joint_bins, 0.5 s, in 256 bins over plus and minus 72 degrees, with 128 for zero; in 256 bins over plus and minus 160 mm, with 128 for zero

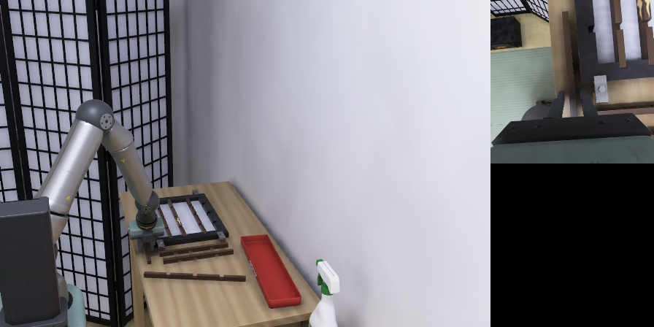R joints 54 30 1 126 53 20 -103, 359 -325 16, 34 1 -94, 0 -100 -1, 30. Torso joints 484. Camera -1236 -128 938, 88 -30 -36, -32 -95 3

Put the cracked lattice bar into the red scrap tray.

100 131 102 101 95 153 172 70 128
